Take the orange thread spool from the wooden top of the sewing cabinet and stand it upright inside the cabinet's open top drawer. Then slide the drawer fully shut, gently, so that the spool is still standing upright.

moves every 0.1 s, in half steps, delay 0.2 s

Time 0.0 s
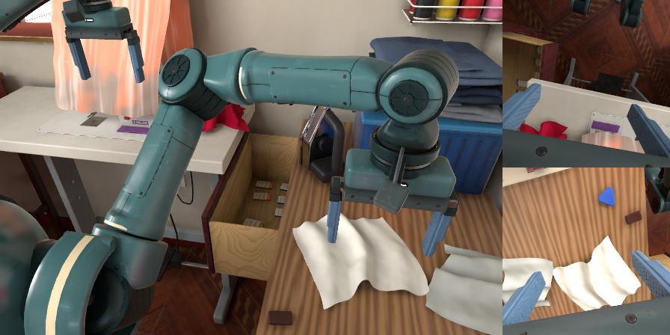C534 R540589330500600500403500522110e479548372 L430563419499600499402500522110e372542388

hold
R500498500 L500498500
R500490500e500490500 L500490500e500490500
R500480500e500480500 L500482500e498480501
R500472500e500470500 L500472500e498470501
R500466500e500464500 L500464500e500464500
R500456500e500458500 L500456500e503460498
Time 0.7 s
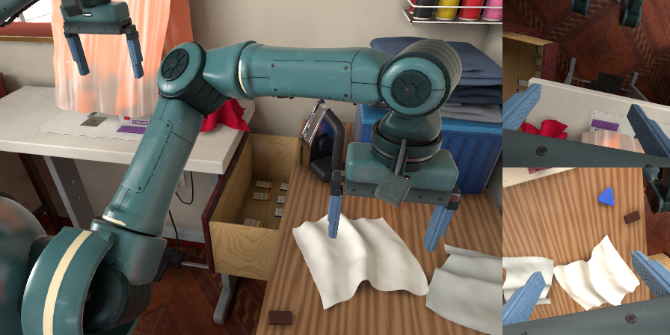C534 R540586330500600500403500522110e479546372 L430560419499600499402500522110e372540388

R500448500e500456497 L500450500e511458491
R500448500e500456497 L500448500e512456486
R500456500e500456500 L502454499e505456493
R500456500e500456500 L500456500e500456497
R500456500e500456500 L501456502e500456497
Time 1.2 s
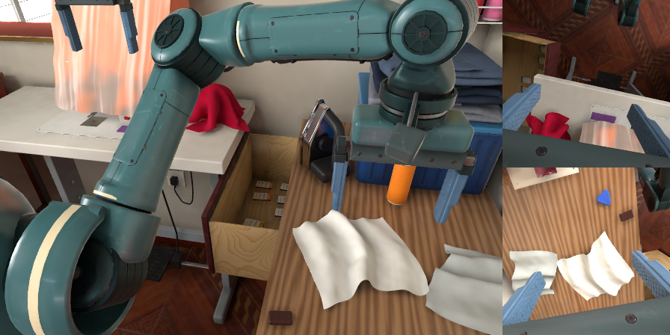C534 R540574330500600500403500522110e479535372 L430548420499600499402500522110e374530386

R500456500e500456500 L500454500e500456500
R500458500e500456500 L500456500e498456501
R500456500e500456500 L500456500e498456501
R500454500e500456500 L500456500e500456500
R500458500e500458500 L500458500e497458502
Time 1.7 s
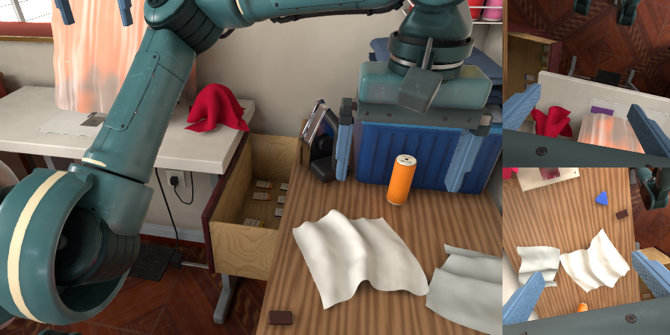C534 R540561330500600500403500522110e479523371 L430535420500600499402500522110e374518386

R500458500e500458500 L500458500e498458501
R500456500e500456500 L500456500e500456497
R500458500e500456500 L500458500e498458501
R500460500e500458500 L500458500e498458501
R500458500e500458500 L501458502e498458501
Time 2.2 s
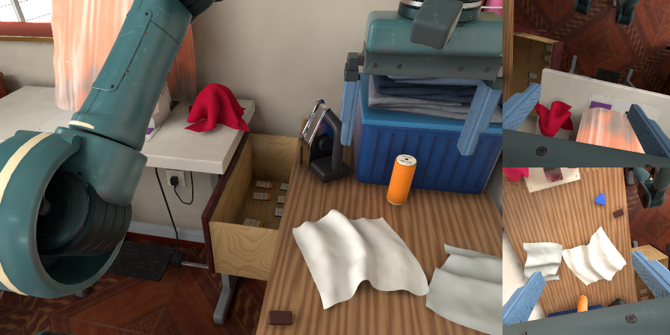C534 R540549330500600500403500522110e479511371 L430523419499600499402500522110e374506386

R500454500e500456500 L500454500e502456499
R500458500e500456500 L500458500e498456501
R500458500e500456500 L500458500e498458501
R500456500e500458500 L500456500e502458499
R500456500e500458500 L500456500e502456499
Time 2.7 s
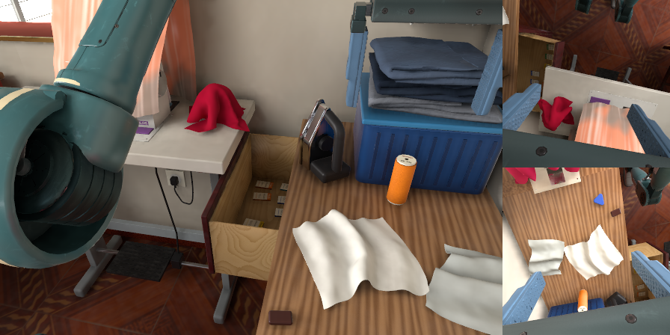C534 R540538330500600500403500522110e479499372 L430512419499600499402500522110e374494386

R500458500e500458500 L500458500e498458501
R500462500e500458500 L500460500e497460505
R500466500e498460501 L500464500e491460512
R500474500e500464503 L500474500e486462511
R500482500e500478503 L500484500e491474505
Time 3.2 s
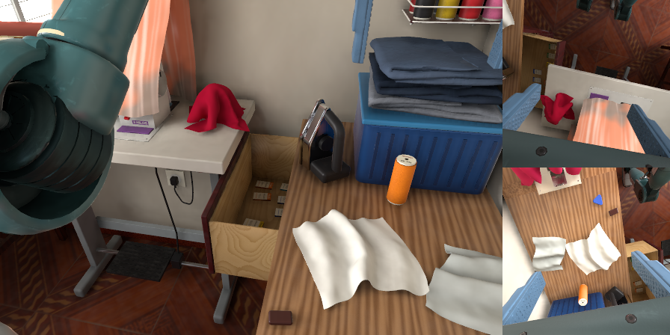C534 R540528330500600500403500522110e479488372 L430502419499600499402500522110e374483386

Re500492500 L500492500e498490501
Le502500499
hold
hold
R505506509502500499482
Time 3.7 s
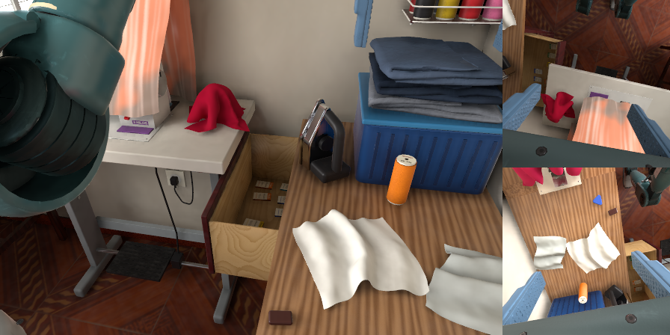C534 R540524330500600500403500522110e479483372 L430498419499600499402500522110e372477388

R510518520504502499500
R520538538509504498500
R529556553512504496500
R535568564513504495500
R538576572516506495500
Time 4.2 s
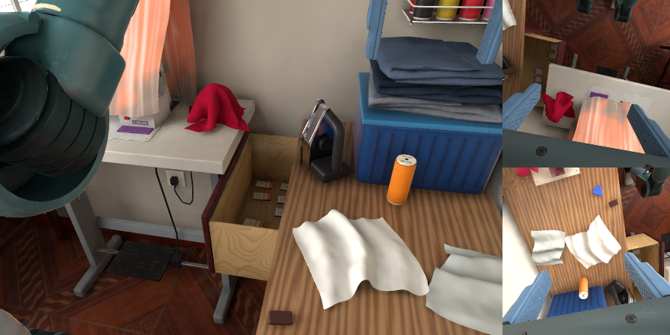C534 R543530336501600505403500524092e480485373 L430497419500600499402500522110e372477388

R541578575518506494500
R541578575518506494500e511526514
R541576575518506494500
R541576575518506494500 L500500500
R541578575518506494500
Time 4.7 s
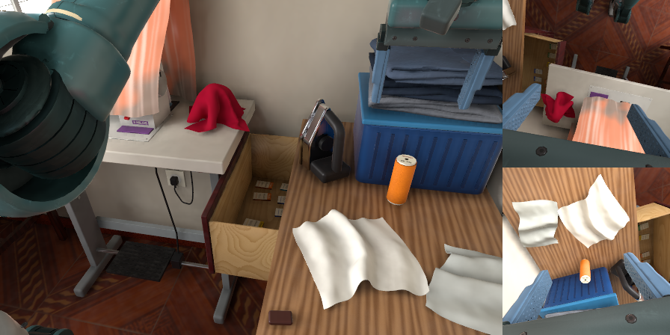C534 R554550356507598519404501529092e483493379 L430498419500600499402500522110e372477388

R542578576518506494500
R542576576518506494500
R541576575518506494500
R542576574518506494500
R542576574517506492500
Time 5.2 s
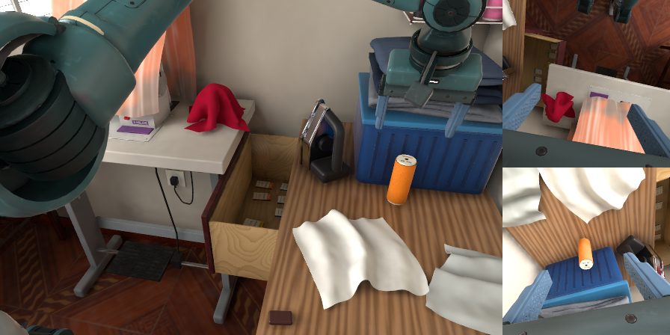C534 R564569374513594532406501534092e488502382 L430498419500600499402500522110e372478388

R542576574517506492500
R539576573518506494500
R535574564518506494500
R529566553515506493500
R520548538511504494500
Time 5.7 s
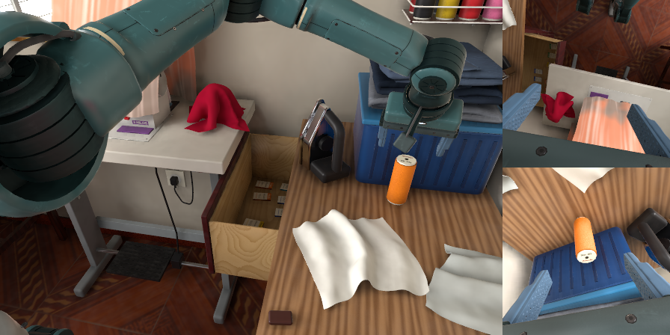C534 R576591396520586547408500540092e495515382 L430498419500600499402500522110e372478388

R511528524
R506512511503500498500
hold
hold
hold
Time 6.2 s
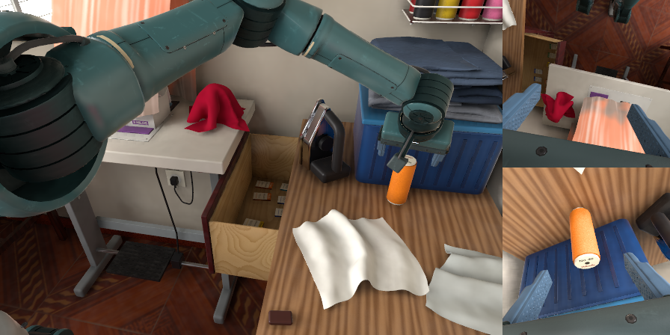C534 R580601403524582552409500542092e499524382 L430498419500600499402500522110e372478388

R502508506500500500482
R505520513
R512538521
R515548529500500500480
R515550529
R513542526
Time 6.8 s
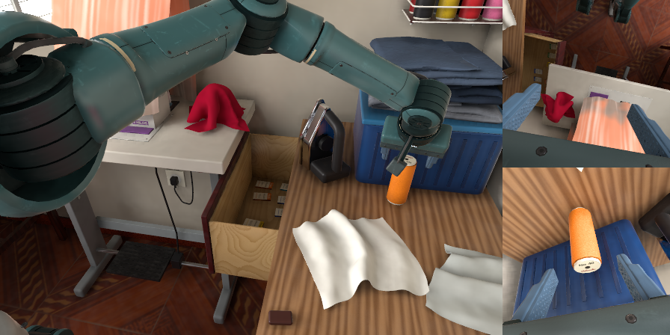C534 R581605406524582552409500542074e501528381 L430498419500600499402500522110e372478388

R508532519
R505522513
R503512508
hold
hold
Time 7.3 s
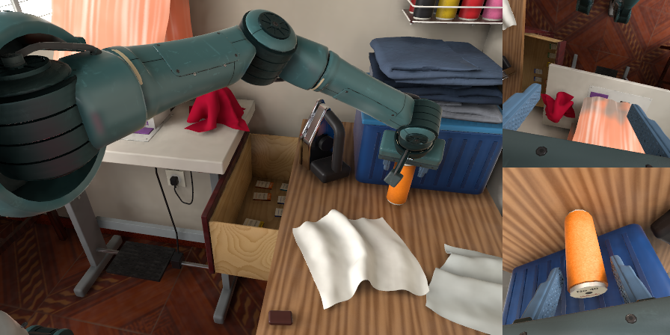C534 R584615412524582552409500542061e504538379 L430498419500600499402500522110e372478388

R500500500500500500460
R500500500500500500460
R500500500500500500460
R500500500500500500460
R500500500500500500490
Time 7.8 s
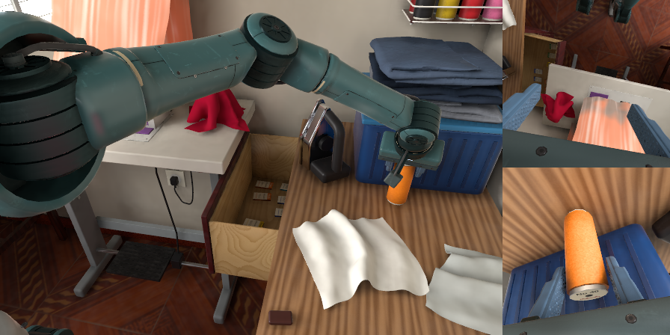C534 R584616412524582552409500542045e504538379 L430498419499600499402500522110e372478388

R500500500500500500490
R500500500500500500490
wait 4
R498488497
R495476494
R487458490
R475446487
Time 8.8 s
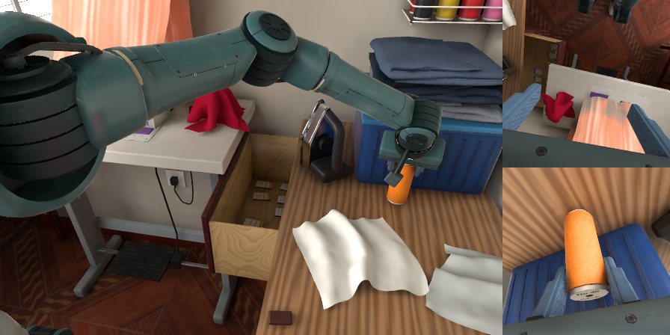C534 R584614412524582552409500542044e503537379 L430498419499600499402500522110e372478388

R450454491
R427472501
R409488507
R399496510
R393500513
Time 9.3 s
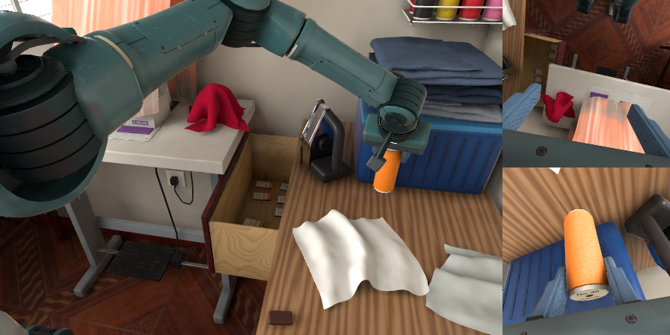C534 R571604410525582552409500542044e494525385 L430498419499600499402500522110e372478388

R393502515
R394504520
R394504527
R396506533e414480514
R398506539e418484508
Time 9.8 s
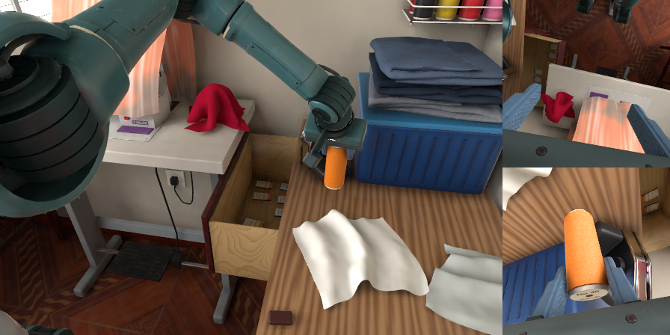C534 R543604414525582552409501542044e473516394 L430498419499600499402500522110e372478388

R402510541
R408518544
R423538548501506502500
R443558547500514503500
R467578546500518503500
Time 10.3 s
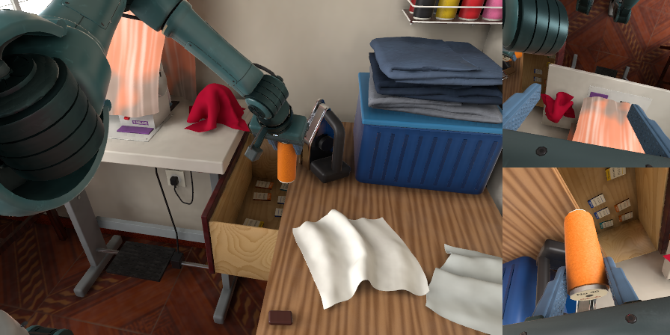C534 R517608425525582552409501542044e450513397 L430498419499600499402500522110e372477388

R485590542500520500500
R494586538500520500500
R496574531500518500500
R499552521500512500500
R497532512500506500500
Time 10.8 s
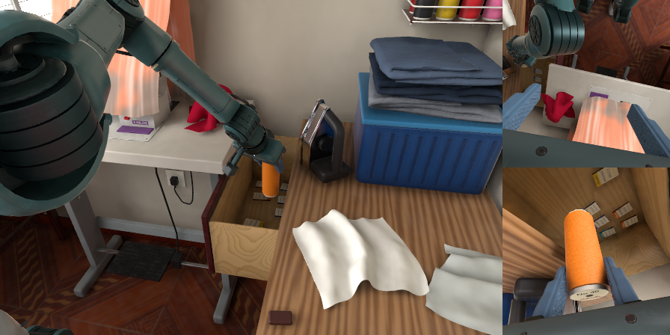C534 R511628437533582547418500557044e444527399 L430498420499600499402500522110e372477388

R499512506502504499500
hold
R500500500500500500500
hold
hold
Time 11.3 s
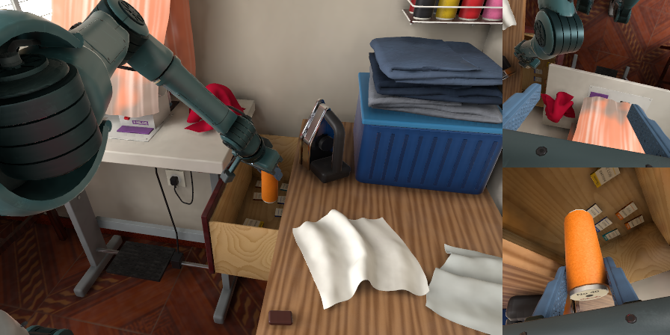C534 R511635439535582545421500562044e444534399 L430497419500600499402500522110e372477388

R500508503
R499522506
R499546508
R499566511
R499586511e505586491
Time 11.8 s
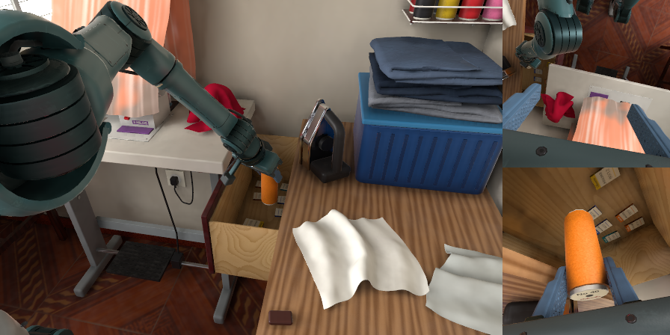C534 R511638441535582545421500561044e445536400 L430498419499600499402500522110e372477388

R499596511e501602482
R498598504e503606475
R498590501e509594470
R499572498e511576471
R500554500e510556474
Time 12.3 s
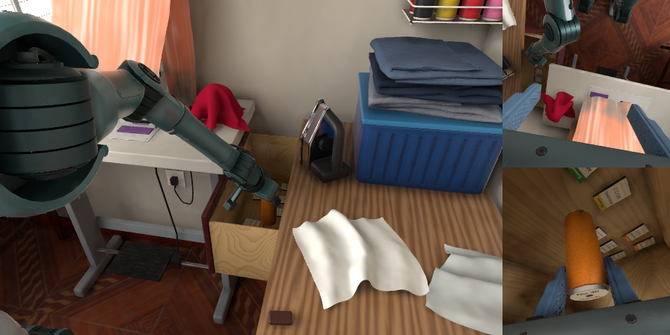C534 R511662443535582545421500561044e447558396 L430498420500600499402500522110e372478388

R500536500e508538481
R502524499e507526487
R500518500e506520488
R499516498e504518489
R500508500e502510493
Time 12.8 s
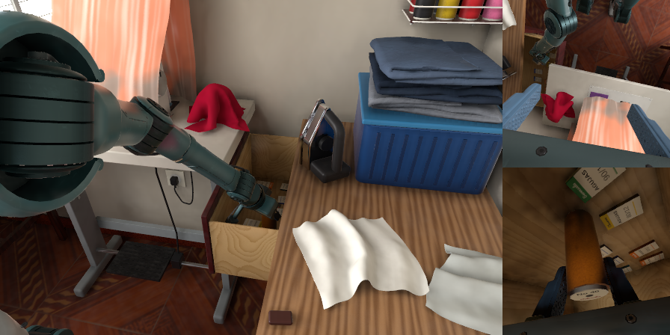C534 R511673443535582545421500561044e450573390 L430498419499600499402500522110e372477388

Re500506497
hold
hold
R500508500500500500518
hold
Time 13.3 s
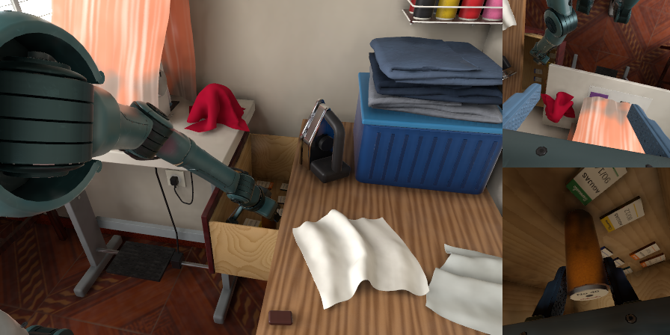C534 R511674443536582546421500561044e450574389 L430497419500600499402500522110e372477388

hold
hold
hold
hold
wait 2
R500496500
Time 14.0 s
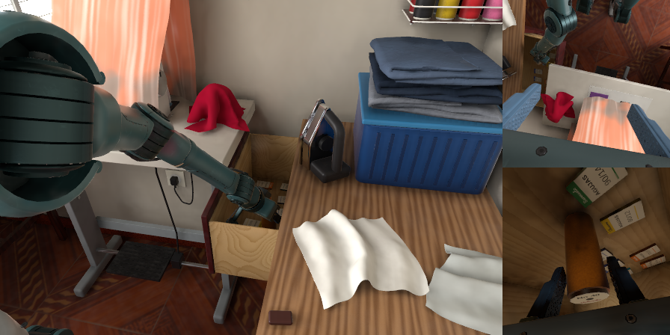C534 R511676443536582545421500562057e451575389 L430498420499600499402500522110e372478388

R500490500
R498478501
R498458501
R497440500
R497424492
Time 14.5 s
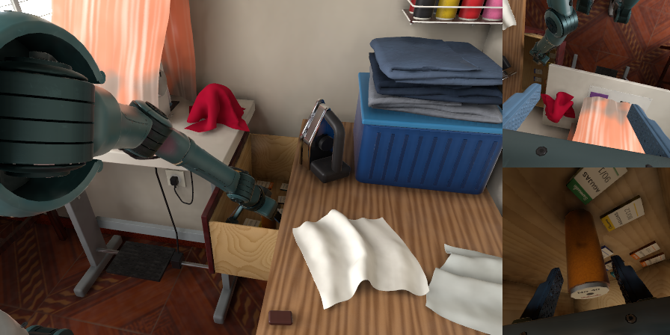C534 R511673443536582546421500561062e449573390 L430498419499600499402500522110e372477388

R494416482e457432523
R493420475e474418525
R492436471e496416524
R494460477e501440514
R495478484e503464508
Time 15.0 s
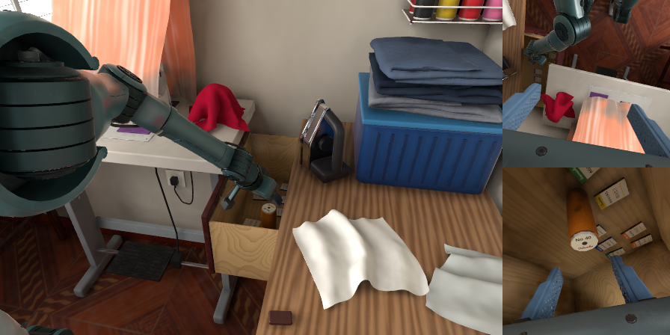C534 R509653440536582546421500562062e440557396 L430497419499600499402500522110e372477388

R497490492
hold
hold
hold
R488496494497496505460
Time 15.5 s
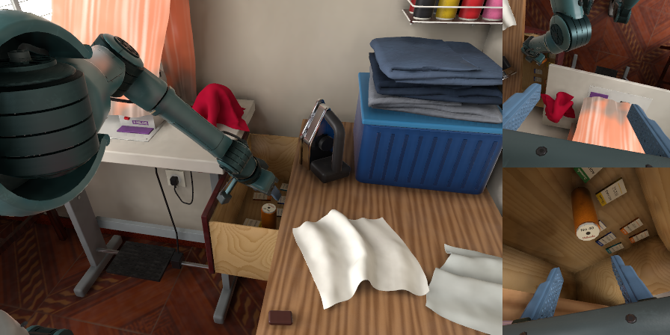C534 R508647436535582545421500561062e440548398 L430498419499600499402500522110e372477388

R474490490494490512460
R462482484490484520460
R451478480487480525461
R447476478485478527500
R444476478484478528500
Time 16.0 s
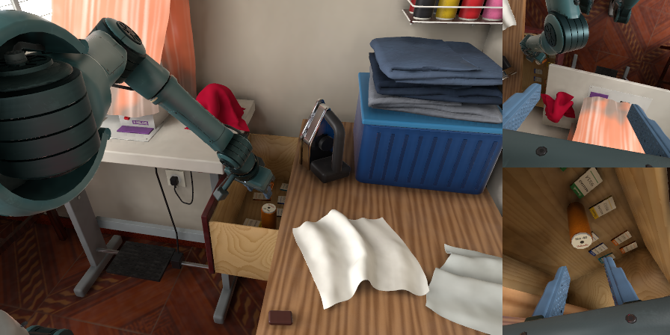C534 R502645433523587543416495555040e442542399 L430498419499600499402500522110e372477388

R443478479485478530500
R441482480485478530500
R440486481485478530500
R438490482485478530500
R438494485485478530500
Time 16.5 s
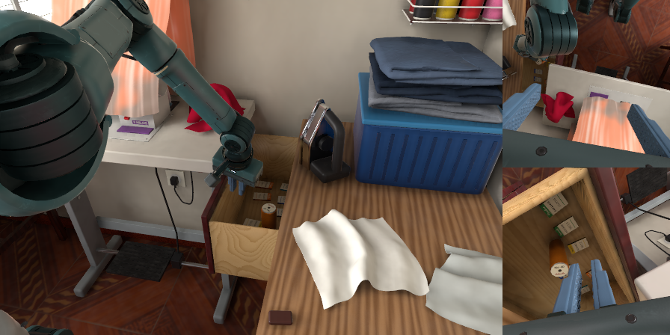C534 R487639427492594532410479539014e447529399 L430498419499600499402500522110e372477388

R436496486485478527500
R435498488485478527500
R434500491487480528500e496518501
R440506488485482527500e497530502
R444514490487482523500e496530501
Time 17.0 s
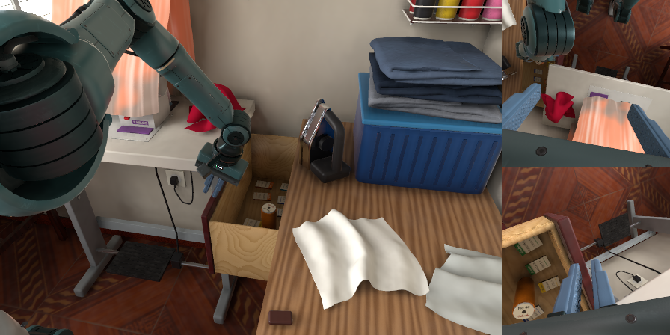C534 R470638424463592515412460525014e448528399 L430497419500600499402500522110e372477388

R451534495493488513500e494538502
R457552500e483544498
R464556503e483550498
R473552501e490546497
R492538499
